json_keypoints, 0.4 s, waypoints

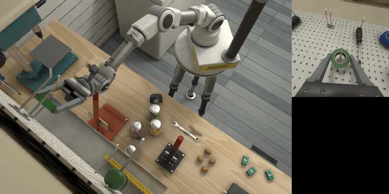R 659 497 740, 44 56 70, 70 -71 12, 60. Camera 424 791 1357, -4 -40 -91, -99 13 -1
{"arm": {"points": [605.3, 429.7, 656.4, 630.5, 525.2, 735.5, 686.5, 468.6, 745.3]}}

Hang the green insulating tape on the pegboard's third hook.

{"arm": {"points": [611.9, 434.7, 640.1, 640.2, 526.9, 719.7, 689.6, 477.8, 728.1]}}
